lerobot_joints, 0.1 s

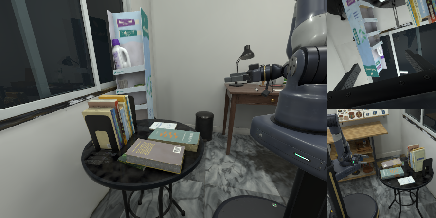R joints 127 34 144 102 80 0, 104 -297 302, 64 -75 -16, 75 66 -5, 110. Torso joints 501. Base. Camera 589 306 390, -24 -92 -31, -97 26 -4
{"j1.pos": 127.4, "j2.pos": 33.9, "j3.pos": 143.6, "j4.pos": 101.6, "j5.pos": 80.4, "j6.pos": -0.3, "grip.pos": 100, "t1.pos": 501.0, "forward.pos": 0.0, "left.pos": 0.0, "turn_left.pos": 0.0}

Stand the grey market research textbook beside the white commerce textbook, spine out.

{"j1.pos": 127.4, "j2.pos": 32.8, "j3.pos": 142.3, "j4.pos": 98.9, "j5.pos": 79.1, "j6.pos": 0.7, "grip.pos": 100, "t1.pos": 501.0, "forward.pos": 0.0, "left.pos": 0.0, "turn_left.pos": 0.0}
